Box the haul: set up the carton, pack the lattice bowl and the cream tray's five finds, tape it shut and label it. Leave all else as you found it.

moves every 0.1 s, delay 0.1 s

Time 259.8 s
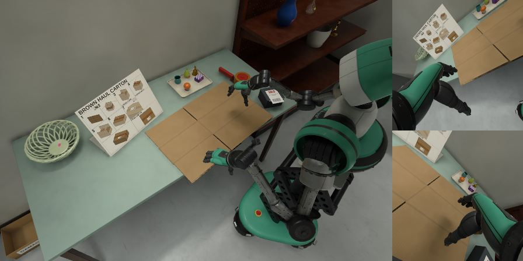C553 R557729473501600500425501566096t515488623i521606624m504606625r487607622l472604602e647724468 L528726372501600500574500433096t515512623i521394624m504394625r487393622l472396602e596726310

hold
B499502499
B495506498
B490512496
B485518494
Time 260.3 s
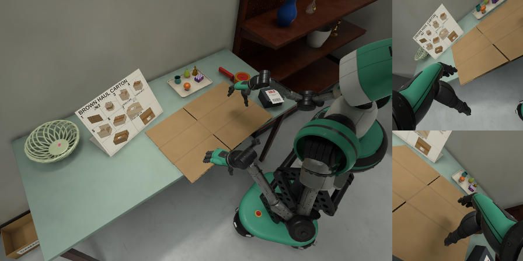C553 R557729472501600499426501567096t515488623i521606624m504606625r487607622l472604602e647724467 L528726371501600500574499432096t515512623i521394624m504394625r487393622l472396602e596726309

B481524492
B477528490
B473532489
B471536487
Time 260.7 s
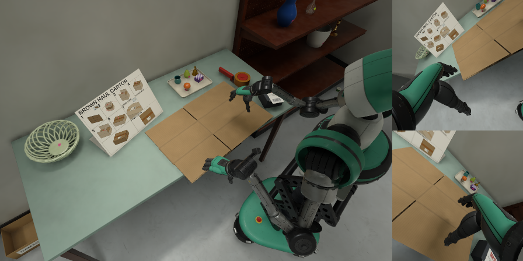C553 R558729461501600500427501568096t515488623i521606624m504606625r487607622l472604602e648724456 L526726361501600500572499431096t515512623i521394624m504394625r487393622l472396602e594725299

B469539487
B469539486
B468539487
B470538487
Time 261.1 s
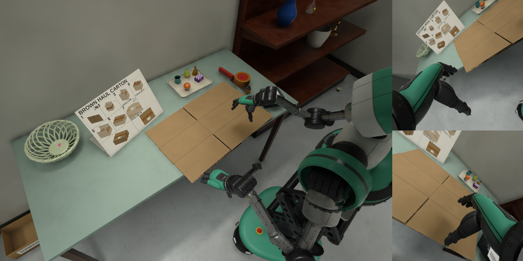C553 R560729445501600500430501571096t515488623i521606624m504606625r487607622l472604602e649724437 L524726346501600500569500428096t515512623i521394624m504394625r487393622l472396602e589725282

B471535488
B474531489
B477528490
B482523492
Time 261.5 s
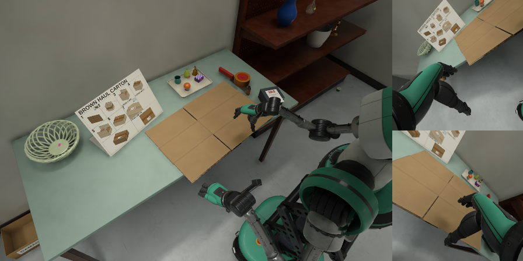C553 R561729430501600500432501573096t515488623i521606624m504606625r487607622l472604602e650724418 L522726332501600500567500426096t515512623i521394624m504394625r487393622l472396602e585726266

B487517494
B491511497
hold
hold
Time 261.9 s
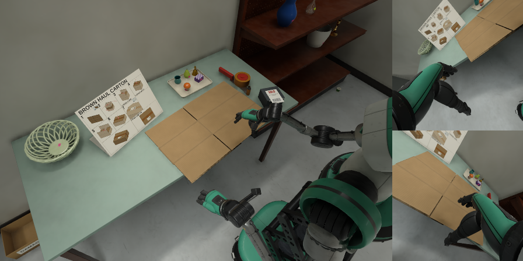C553 R561729423501600500433501574096t515488623i521606624m504606625r487607622l472604602e650724409 L520726326501600500566500425096t515512623i521394624m504394625r487393622l472396602e582726257

hold
hold
hold
hold
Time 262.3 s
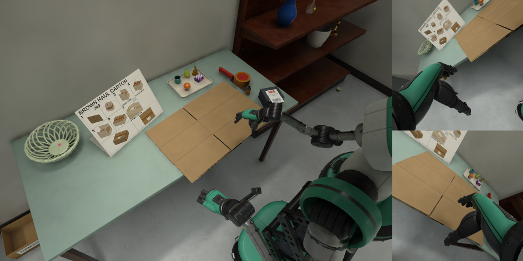C553 R561729424501600500433501574096t515488623i521606624m504606625r487607622l472604602e650724409 L521726327501600500566499425096t515512623i521394624m504394625r487393622l472396602e582726257

hold
hold
hold
Lt507496501i500497499m500499500
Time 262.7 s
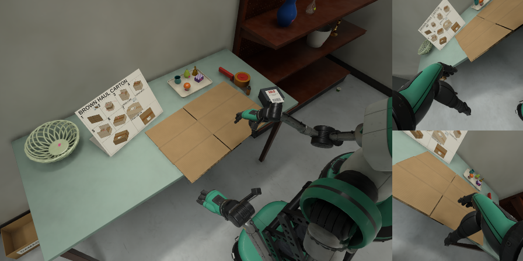C553 R561729424501600500433501574096t515488623i521606624m504606625r487607622l472604602e650724409 L521726326501600500566500425096t515512623i521394624m504394625r487393622l472396602e582726257

Lt537473501i501491496m500491499r500496499
Lt557443487i503475486m500478495r499487495l497496497
Lt549419467i505470479m500461483r497472485l494491493
Lt509414453i504473478m500465479r496470480l490484486
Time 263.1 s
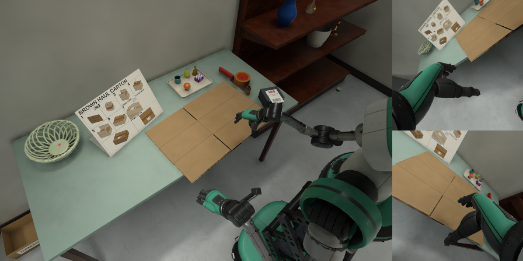C553 R561729424501600500433501574096t515488623i521606624m504606625r487607622l472604602e650724409 L521726326501600500566500425073t574459611i524373613m504369619r486378616l469393601e582726257

Lt485440464l491484485
Lm501492491r498490491l494490489
Lt488488492i501495494r499495495l497495494
Lt493495497i501496496l498497496
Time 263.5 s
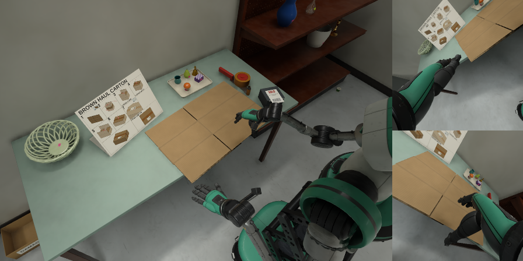C553 R561729424501600500433501574096t515488623i521606624m504606625r487607622l472604602e650724409 L521726326501600500566500425030t561400576i526361602m504348603r483357599l461380589e582726257

Rt507504501i500503499m500501500 Lt495498500m500499500l499497497
Rt537527501i501509496m500509499r500504499 Lt498499501i501497496
Rt558557487i503525486m500522495r499513495l497504497 Li500497496l500498497
Rt549581467i505530479m500538483r497528485l494509493 Li500499498
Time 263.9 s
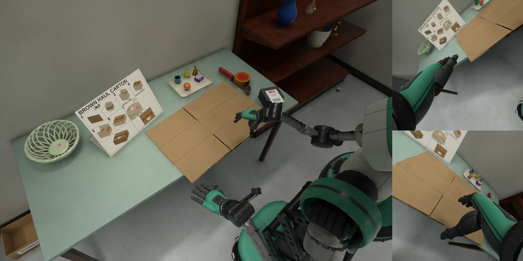C553 R561729424501600500433501574094t540502625i522611622m504612625r487609621l472605602e650724409 L521726326501600500566500425030t556396575i527357598m505346602r483355597l460378586e582726257

Rt509586453i504527478m500535479r496530480l490516486 Lt501500500l500500499
Rt485560465r496521484l491516485 Lt500500499i500501501
Rt480530481m501508492r498510490l494511489 Lt499500500
Rt487511494i501505494m501503497r499505495 Lt497499500
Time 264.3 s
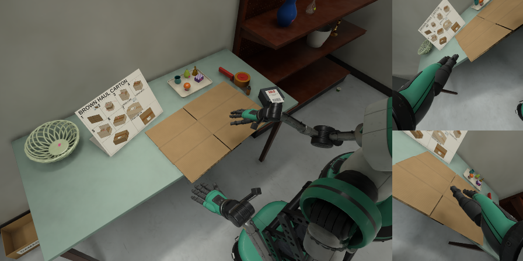C553 R561729424501600500433501574031t563599577i526639602m504652604r483642600l461620589e650724409 L521726326501600500566500425030t557397574i527356597m505346602r483355597l460377585e582726257

Rt493505498l499503496 Lt494498500
R503505497m500501499e506501502 L500505513500503500500t498499500
R507514491501500501500e515503506 L500513534500507500500t502501500
R510521488t501500500e521504508 L500519551500510500500t503501500
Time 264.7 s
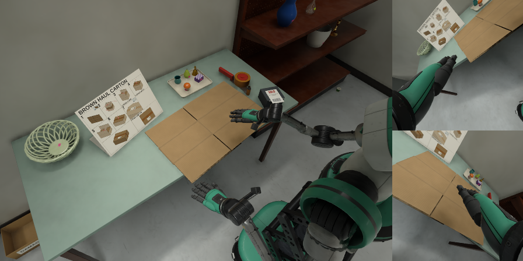C553 R561730423501600500433501574028t556604575i526640601m505653602r482645597l461622587e650724409 L521728329501600500564499423029t553395574i527357597m505346602r483355597l460377585e581725257

R512524487501500501500t499500500e522506505 L500521556500510500500
R512523487t500500499e520508499 L500521557500511501500
R512524486500500501500t497501500e519510495 L501521556501511501500
R511523486501500501500t500501500 L501521556501511501500
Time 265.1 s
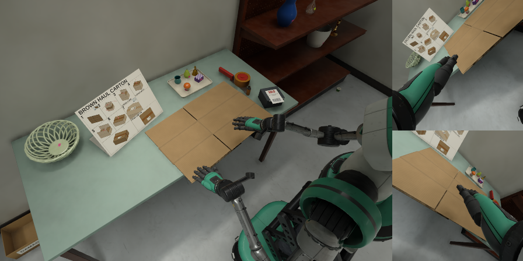C553 R566740418499600501433499574029t557603574i526640601m505653602r482645597l461622587e659727411 L521736351501600499552498415029t555396574i527357597m505346602r483355597l460377585e569725263

R511523486t499500500 L501521556502511500500e481507536
R512523487501500501500 L500521556501511501500
R512524487t495502500 L501522557501511500500
R512524487501500501500t493503500 L500521557501511501500
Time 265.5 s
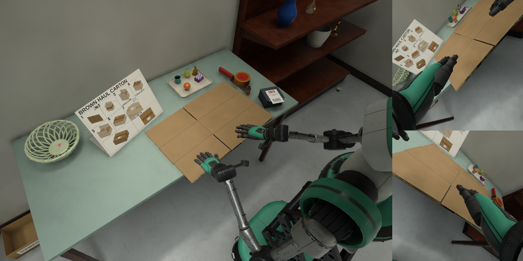C553 R571750411498600503433496574029t556603574i526640601m505653602r482645597l461622587e668731407 L521746376501600498537498407029t555396574i527357597m505346602r483355597l460377585e558727281

R511523486501500501500t499501500 L501521557502511500500
R511523486t500500501 L501521556502511501500
R512523486501500501500t502499500 L501521556501511501500
R512523487t502499500 L501521556501511501500
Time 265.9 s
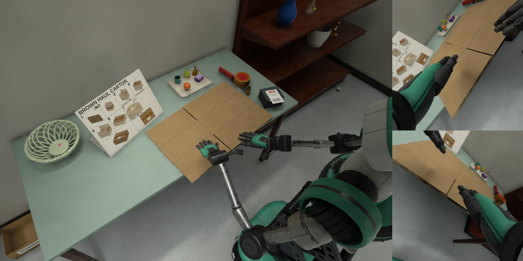C553 R575758407496600504433495574027t554605575i526640601m505653602r482645597l461622587e674733405 L521754395501600499525499403029t555396574i527357597m505346602r483355597l460377585e555727295

R512523487501500501500 L501521557501511500500
R511523487 L501521557502511500500
R511523486501500501500e514502495 L501521557502511501500
R510523488e512501496 L501522552502510501500
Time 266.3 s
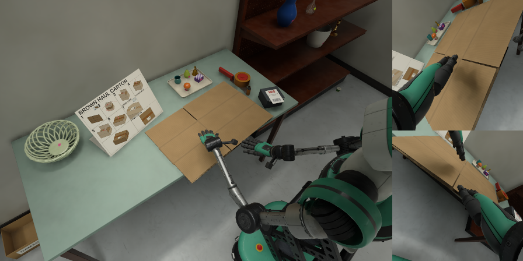C553 R580767401495600505433493574028t556604574i526640601m505653602r482645597l461622586e680735401 L521762417501600499510499400029t555396574i527357597m505346602r483355597l460377585e553724315

R508522490501500501500 L502523545501508501500
R503519495 L502525532501505500500
R500516498 L502526520501503501500
R497513502 L501527511
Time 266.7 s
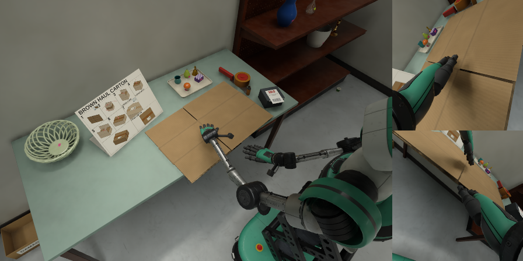C553 R582776398494600506433491574028t556604574i526640601m505653602r482645597l461622586e684735399 L521773434500600499500499400029t555396574i527357597m505346602r483355597l460377585e555715336

R496513502 L501527509
R496510502 L501521506501500500500m500499499
L502515502m499502502
Lm499503504
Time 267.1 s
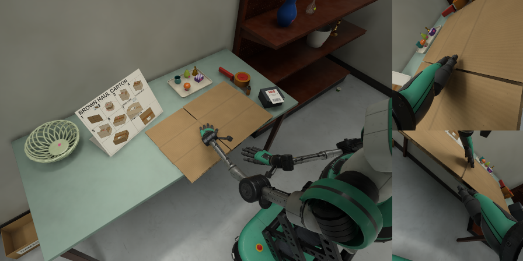C553 R581780398494600507433491574028t556604574i526640601m505653602r482645597l461622586e684736399 L521779436499600503500503400033t555396574i527355595m505342596r482354596l460377585e557713340

Lm500504505r500502502
Li500502503m500505505r500502503
Li500503503m500505506r500503503
Li500503503m500506506
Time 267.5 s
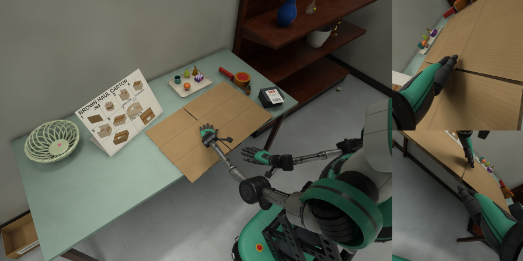C553 R581780398494600507433491574028t556604574i526640601m505653602r482645597l461622586e684736399 L521779437499600506500506400032t555396574i527355595m505343597r482354596l460377585e557714339

R499500503 Lm500506507r500501501
R498501503 Lm500507507r500502502
Li501502503m500507506
Lr500502502
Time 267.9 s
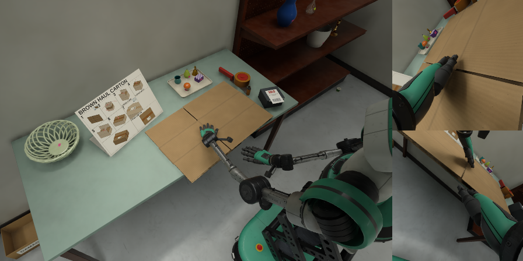C553 R581780399494600507433491574028t556604574i526640601m505653602r482645597l461622586e684736399 L521779437499600506500506400031t555396574i526357596m504344599r482355597l460377585e557715339

Lm500505504
Lm500505504r500502503
R498500503 Lm500507506
R494504509 Lm499507507
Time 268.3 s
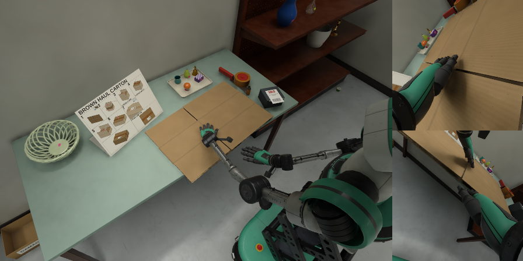C553 R581780399494600507433491574028t556604574i526640601m505653602r482645597l461622586e683736399 L521779437499600506500506400031t555396574i527355596m504344596r482354596l460377585e557714339

R489507515 Lm499507508
R487508516 Lm500508509
R487505515 Lm500508510
R488502514 Lm500508510
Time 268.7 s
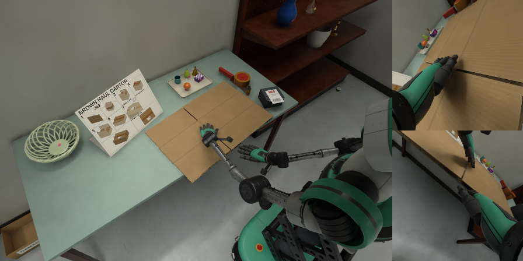C553 R576783405494600507433491574028t556604574i526640601m505653602r482645597l461622586e680735400 L521779437499600506500506400031t555396574i527356596m504345597r482355597l460377585e557714339

R489500513 Lm500508510r501502502
R489498513e490497507 Lm500509511
R488498516 Lr501503503
R485498517m500502498
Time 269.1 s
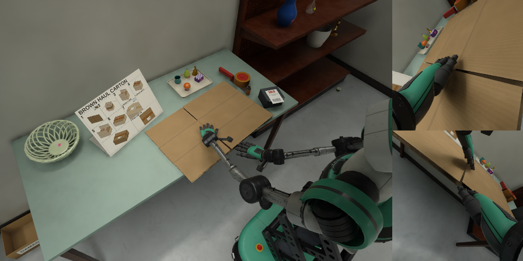C553 R572782409494600507434490574027t556604574i526640601m504651605r482645597l461622586e676734402 L521779437499600505500505400031t555396574i526356596m503344598r482355597l460377585e557714339

R484493519 Li501503502m502509511
R485478517m501504495 Lm504510512
R487463515m502504495 Li501504504m504511513
R486455516 Lm505513515r502504504
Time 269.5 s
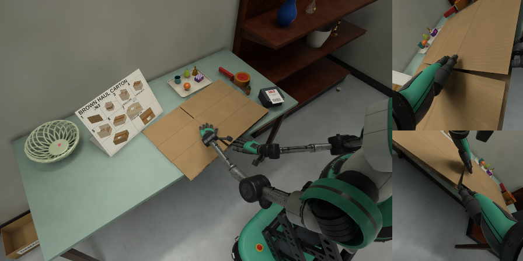C553 R568775414494600507434491575026t556604574i526640601m503648608r482644599l461622586e672733404 L520779438499600505501505400031t555396574i526356596m501343597r482355596l460377585e557714340

R483455520m503506493e480489515 Lm506513515
R478459526m503507492r500502497e475486516 Li502504504
R479468525m503508491e477487514 Li502504504m507513514r502504504
R497487507m502509490r500502497 Lt503502502i501503503m506514513r501501502
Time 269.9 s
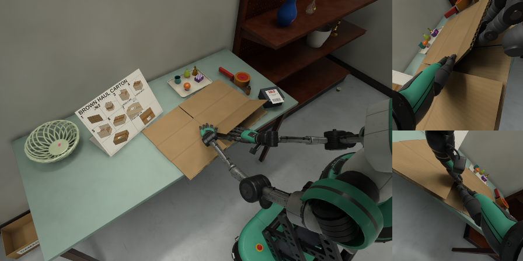C553 R562762420494600507434491574025t556604574i526640601m504646609r483643599l461622586e666730408 L520778438499600505501505400025t552393572i528359599m503346602r483358600l460377585e557713340

R518503487m502510489r500502497 Lt505503503i499498498m505511510r499498498
R534514471m500511488r499503497 Lt506504503i499497497m504509508r499497497
R540517467m500509489r500501499 Lt503503503i499497497m504513512r498498497
R543516473m499508490r500500501l499501498e542506493 Lt503503503i499498499r499499499
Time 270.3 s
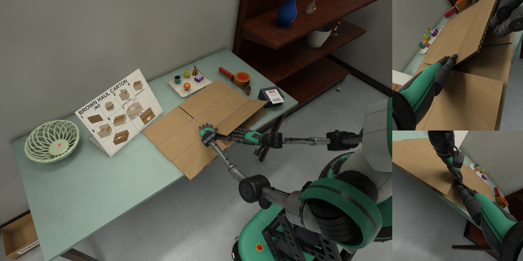C553 R570763414494600506434491574029t556604574i526640601m506655600r482646596l461622586e670731408 L520779437500600506501506400030t556396574i527357597m504344599r483355597l460377585e557714340

R546513483m499500500e545500499 Lt499500500
R549506498m498495506r500499501e549493505 Lm505516515r499501501
R551499509m499495507e552486510 Li499502502m505516516r499500501
R553493519m499497504e555477515 Li499503503
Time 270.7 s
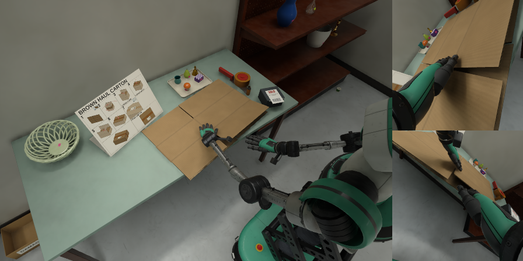C553 R588767409493600507434491574029t556604574i526640601m505656599r482645597l460621587e688732406 L520779437499600506501506400031t556397575i527356596m504344599r482355597l460377585e557714339

R549491521e551472516 Li499502502m505516516
R531494515 Li500500499m505518517r501501501
R512498506 Li500500499
Li501500500m506519517r501502502
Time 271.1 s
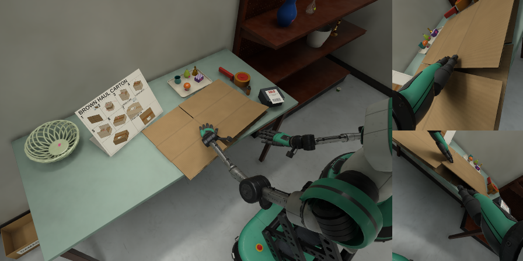C553 R604764416493600506433491574029t556604574i526641601m504654602r482645597l460621587e707723412 L520779437499600506501506400031t556397575i526356596m503345600r482355597l460377585e557714339

Lr501501500
Lm506519518r500500499
Lr500500499
Lm506520518
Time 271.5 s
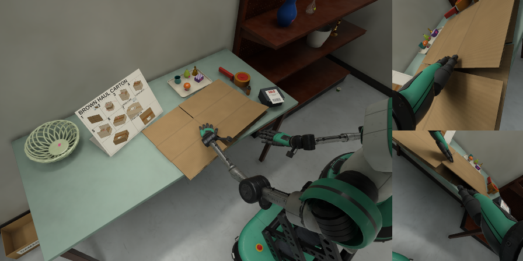C553 R604764416494600506434491574029t556604574i526641601m504654602r482645597l460621587e707722412 L520779438499600506501506400031t556397575i527356596m504345600r482355597l460377585e557714339

R500500500
Lr500500501
Lm506521518
Lm506521518
hold
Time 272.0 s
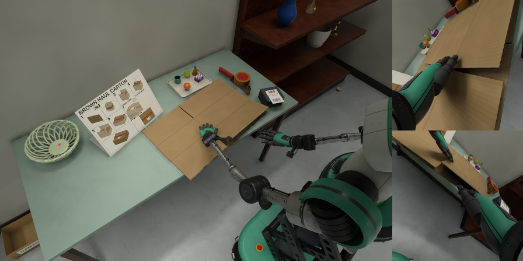C553 R604764416494600506434491574029t556604574i526641601m504654602r482645597l460621587e708722412 L520779438499600506501506400030t556397575i527356596m504346601r483355598l460377585e557714339

Ri501504495l500501499 Lm506521519
Rt504498501i500501498m500499501
Rt520479513i498492508m500492507r500498503
Rt520449532i496482516m500481515r502489511l502497504 Lm506522519
Rt495422545i496474518m500470518r504477518l506493508
Rt451410538i497475515m500467514r504469519l509487513
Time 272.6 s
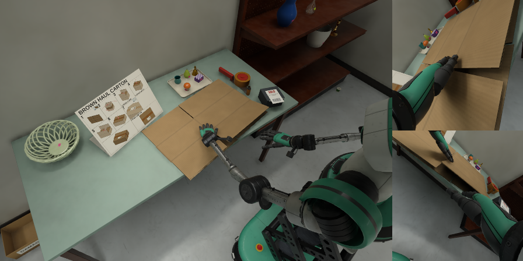C553 R604764416494600506434491574047t577571596i523627613m504640613r484638605l461620589e708722412 L520779438499600506501506400030t556397575i527356596m504346601r483355598l460377585e557714339

Rt442432518i498484508m500473508r503482510l509486512 Lm506522519
Rt458463502r502485506
Rt482485497r501492503 Lm506523519
Rt493498499m500497500l501499501
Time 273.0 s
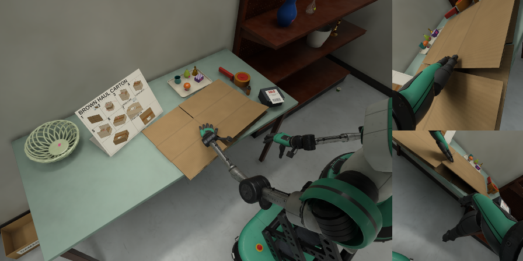C553 R604764416494600506434491574096t519492624i521606624m504608625r488610620l471603603e708722412 L520779438499600506501506400030t556397575i527356596m504346601r483355598l460377585e557714339

R498498508502499504500t497503500i500495501m500494500r500493501l501498501
R496495519504496511500t499502501i500498501m500499501r500494500
R495492528506494516500t500512503i500494502m500496501r500493500l500496502
R495491531507492519500t500502500i500502499m500496500r500499500l500501499
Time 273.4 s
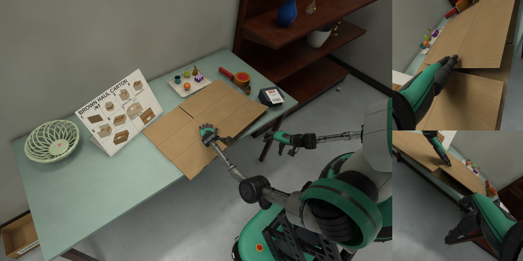C553 R603763420485598509432483572095t515492624i521600626m504604625r488602622l472600604e710720413 L520779438499600507501507400030t556397575i527356596m504346602r483355598l460377585e557714339

R495491530507492519500t500506500i500496499m500490500r500495500l500498501
R495491530507492519500t500506499i500494499m500488500r500491500l500496502
R494491530507493519500i500493499m500488500r500489500l500491504
R494491530506493519500t500505499i500491499m500489500r500489500l500488504
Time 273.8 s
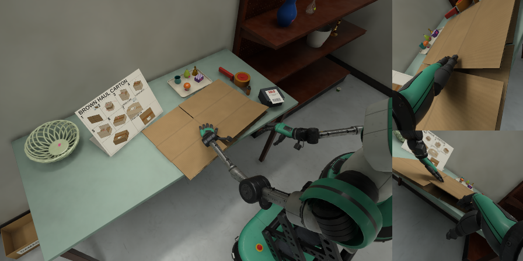C553 R599758434456588516434456560073t515503625i521592626m504590625r488592622l472595607e721711414 L520779438499600507501507400030t556397575i527356596m504347602r483355598l460377585e557714339

R494492530506493519500t500507500i500489500m500488500r500489500l500488502
R493492530507492518500t500510500i500489500m500495500r500490500l500491501
R493492531507492518500t500510500i500488500m500495500r500489500l500490500
R494492531507493518500t500509500i500495500m500495500r500495500l500494500
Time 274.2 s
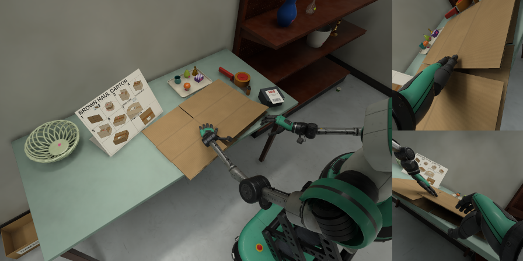C553 R596754444436575517440437550055t515511625i521580626m504581625r488580622l472582609e723714409 L520778438499600507501507400030t556397575i527356596m504347602r483355598l460377585e557714339

R498497524504496514500t500508500i500495500r500495500l500495500
R500501511502498507500t500503500m500495500
R499500503t500502500m500499500
Rt500508498i500494499m500497499
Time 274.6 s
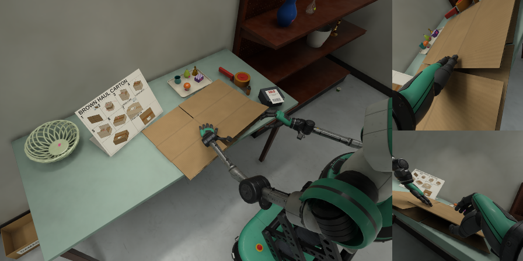C553 R595753451424563516448426543041t515519625i521574626m504575625r488574622l472576609e715729392 L520779438499600507501507400030t556397575i527356596m504347602r483355598l460377585e557714339

Rt500501500i500499500m500499500
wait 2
Rt500499500
R498500501
hold
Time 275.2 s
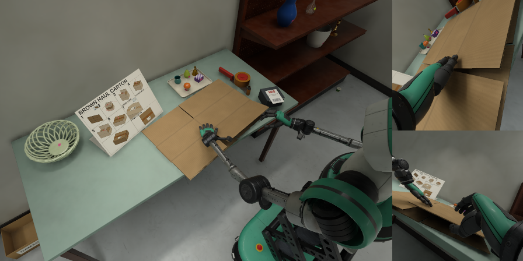C553 R595752451424563517448426543038t515520625i521573626m504574625r488573622l472576609e714729391 L520779438499600507501507400030t556397575i527356596m504347602r483355598l460377585e557714339

hold
hold
R486512509501498499500
R472523518502497498500e464514509
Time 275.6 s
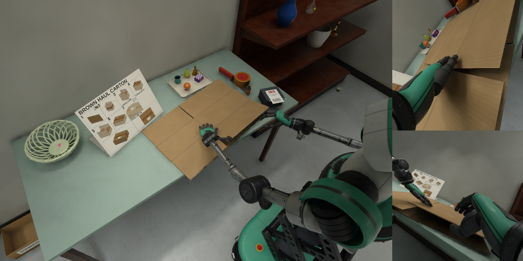C553 R594752452424563517448426543038t515520624i521573626m504574625r488573622l472576609e712730392 L520778438499600507501507400030t556397575i527356596m504347602r483355598l460377585e557714339

R464526521502496498500e455516511
R466521518502497498500
R471515514
R475511511
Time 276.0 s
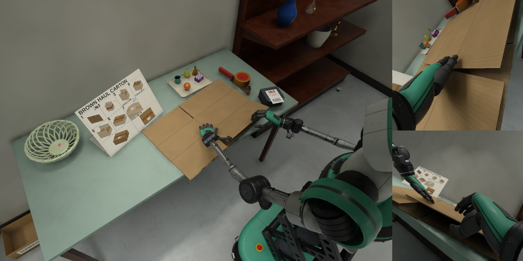C553 R583761458425564515445426539038t515520624i521573626m504574625r488573622l472576609e699734395 L520778438499600507501507400030t556397575i527356596m505347602r483355598l460377585e557714339

R477510509
R478509509
R485505506
hold
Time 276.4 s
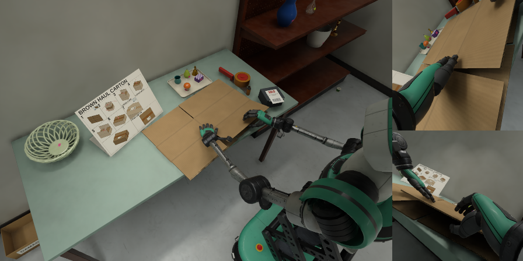C553 R573765462425564515445426538038t515520624i521573626m504574625r488573622l472576609e688736398 L520778438499600507501507400030t556397575i527356596m505347602r483355598l460377585e557714339

hold
Rt500503500i500497500m500497500r500497500l501497500 Lm504522518
Rt500505500i500494500m500495500r500494500l501495500
Rt500505500m500495500l500495500
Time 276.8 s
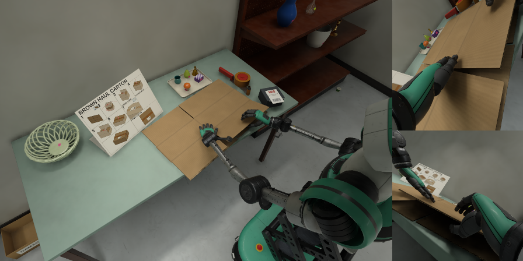C553 R572765462425564515445426538037t515521624i521572626m504573625r488573622l472575609e686736398 L520778438499600507501507400030t556397575i527356596m505347602r483355598l460377585e557714339

R499501501t500505500i500494500m500495500r500494500l500495500
Rt500504500i500494500m500495500r500494500l500495500
Rt500504500i500494500m499495500r500494500l500495500
Rt500505500i500494500m499495500r500494500l500495500 Lm504521518
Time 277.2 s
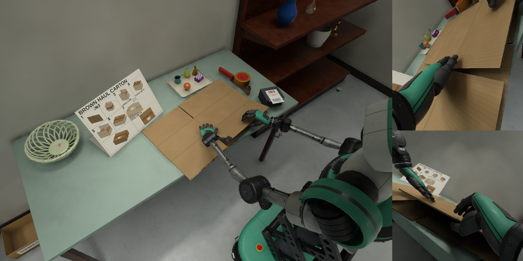C553 R572765462425564515445426538022t515528625i521563626m504565626r488564622l472568609e686736398 L520778438499600507501507400030t556397575i527356596m505347602r483355598l460377585e557714339

Rt500505500i500494500m500495500r500494500l500495500
Rt500505500i500494500m500494500r500494500l500495500
Rt500499500i500494500m500494500r500494500l500495500
Ri500494500m500494500r500494500l500495500
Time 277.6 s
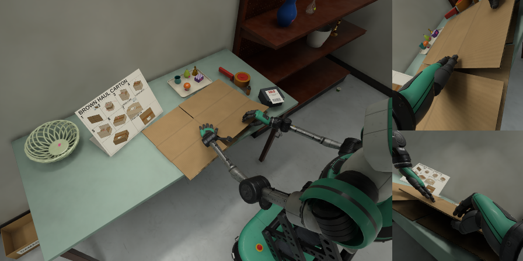C553 R572765462425564515445426538011t515532625i521557626m504560626r488557622l472562609e686736398 L520779438499600507501507400030t556397575i527356596m504347602r483355598l460377585e557714339

Ri500497500m500494500r500499499l500495500
Rt500503499i500497499m500499499r500498499l500494500
Rt501518495i500491496m500497498r500497499l500493500
Rt503531488i499486494m501494496r500497499
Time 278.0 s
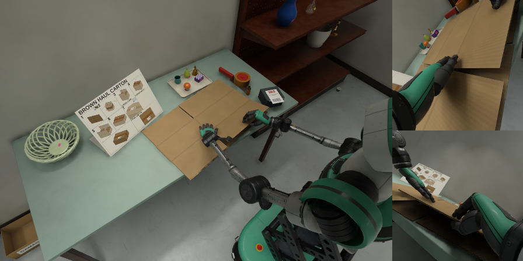C553 R572765462425564515445426538008t515530624i521551626m504554625r488554622l472554609e686736398 L520779438499600507501507400030t556397575i527356596m504346602r483355598l460377585e557714339

Rt505538482i498481490m501491495r501495498
Rt504533484i498480489m501490494r501493497 L503509493
Rt504530485 L501496484493500499500
Ri497478489 L500481474493498499500
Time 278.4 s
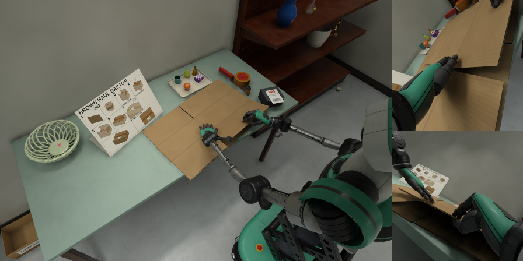C553 R572764463424563516446425537001t516538623i522552626m504554625r488554622l472550609e685736397 L520778437499600506501506400030t556397575i527356596m504347602r483355598l460377585e557716337

Rm500489495r501492496 L504473465494496499500m503519515
L511471461495493499500m501515510
L520474458497491499500m498495496
R500502500 L527478455498490499500m496484488
